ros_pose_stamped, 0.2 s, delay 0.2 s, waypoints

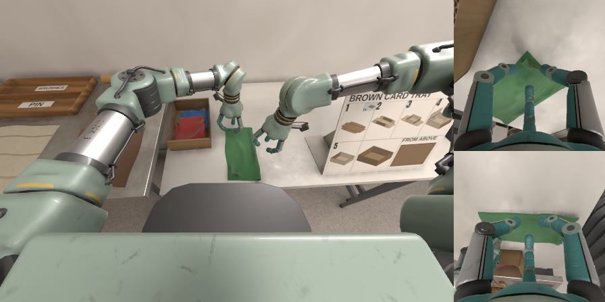R 431 -147 882, 8 14 -99, -88 48 -1, 33, tips 0 -24 146, 21 12 147, -21 12 146. L 558 -22 836, -2 -2 -100, 96 -28 -1, 42, tips 0 29 147, 25 -14 147, -25 -14 147. Base. Head 0 57. Camera 97 -1 1351, 54 0 -84, 0 -100 0
right_pose: {position: {x: 0.4313, y: -0.1467, z: 0.8817}, orientation: {x: -0.508, y: 0.857, z: 0.039, w: 0.073}}
right_gripper: {position: 0.0330}
right_thumb: {thumb_x: 0.0000, thumb_y: -0.0243, thumb_z: 0.1465}
right_index: {index_x: 0.0213, index_y: 0.0123, index_z: 0.1466}
right_middle: {middle_x: -0.0215, middle_y: 0.0119, middle_z: 0.1465}
left_pose: {position: {x: 0.5576, y: -0.0222, z: 0.8361}, orientation: {x: 0.800, y: 0.600, z: -0.012, w: 0.001}}
left_gripper: {position: 0.0417}
left_thumb: {thumb_x: 0.0000, thumb_y: 0.0287, thumb_z: 0.1467}
left_index: {index_x: 0.0251, index_y: -0.0145, index_z: 0.1466}
left_middle: {middle_x: -0.0250, middle_y: -0.0143, middle_z: 0.1466}
base: {forward: 0.0000, left: 0.0000, turn_left: 0.000}
head: {pan: -0.002, tilt: 0.994}

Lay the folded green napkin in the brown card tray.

right_pose: {position: {x: 0.4306, y: -0.1465, z: 0.8814}, orientation: {x: -0.508, y: 0.857, z: 0.039, w: 0.073}}
right_gripper: {position: 0.0336}
right_thumb: {thumb_x: 0.0000, thumb_y: -0.0241, thumb_z: 0.1464}
right_index: {index_x: 0.0214, index_y: 0.0126, index_z: 0.1471}
right_middle: {middle_x: -0.0216, middle_y: 0.0119, middle_z: 0.1464}
left_pose: {position: {x: 0.5572, y: -0.0204, z: 0.8189}, orientation: {x: 0.800, y: 0.600, z: -0.012, w: 0.001}}
left_gripper: {position: 0.0419}
left_thumb: {thumb_x: 0.0000, thumb_y: 0.0286, thumb_z: 0.1467}
left_index: {index_x: 0.0249, index_y: -0.0142, index_z: 0.1468}
left_middle: {middle_x: -0.0252, middle_y: -0.0143, middle_z: 0.1466}
base: {forward: 0.0000, left: -0.0002, turn_left: -0.001}
